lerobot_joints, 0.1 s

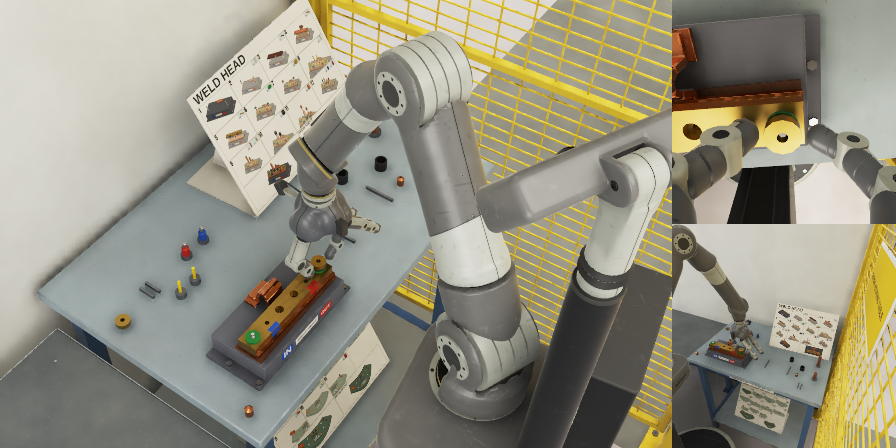R joints 31 25 3 125 -11 35 71, 438 -207 107, 0 0 -100, -29 -96 0, 37, tips 0 -32 176, 30 123 159, 0 28 178, -30 124 157. Torso joints 832. Camera -69 748 1446, 29 -59 -75, -89 -45 0
{"j1.pos": 31.3, "j2.pos": 24.7, "j3.pos": 2.9, "j4.pos": 124.9, "j5.pos": -11.2, "j6.pos": 35.1, "j7.pos": 70.8, "grip.pos": 24, "thumb_x.pos": 0.0, "thumb_y.pos": -31.7, "thumb_z.pos": 175.9, "index_x.pos": 30.3, "index_y.pos": 122.9, "index_z.pos": 158.7, "middle_x.pos": 0.0, "middle_y.pos": 28.5, "middle_z.pos": 178.1, "ring_x.pos": -30.3, "ring_y.pos": 124.3, "ring_z.pos": 157.1, "t1.pos": 831.8}

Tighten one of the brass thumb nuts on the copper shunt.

{"j1.pos": 31.3, "j2.pos": 24.7, "j3.pos": 2.9, "j4.pos": 124.9, "j5.pos": -11.3, "j6.pos": 35.2, "j7.pos": 70.9, "grip.pos": 22, "thumb_x.pos": 0.0, "thumb_y.pos": -27.7, "thumb_z.pos": 175.9, "index_x.pos": 30.3, "index_y.pos": 124.9, "index_z.pos": 156.8, "middle_x.pos": 0.0, "middle_y.pos": 24.5, "middle_z.pos": 178.1, "ring_x.pos": -30.3, "ring_y.pos": 123.6, "ring_z.pos": 157.7, "t1.pos": 831.8}
